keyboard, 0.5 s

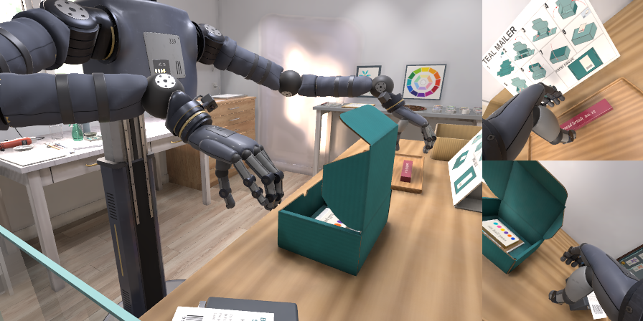R 13 201 442, 23 97 -11, 87 -26 -43, 67, tips 15 6 125, 21 88 126, 4 88 125, -12 88 122, -27 90 109. L 548 253 932, 3 100 -2, -86 4 50, 65, tips 15 -6 124, 21 -87 125, 4 -87 125, -12 -88 122, -27 -90 109. Base. Camera 1195, 0 29 96, 100 2 0

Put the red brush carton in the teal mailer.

R> x1 L> f17 x12 thumb 0 -5 0 index 0 4 0 middle 0 4 0 ring 0 7 0 little 0 6 0
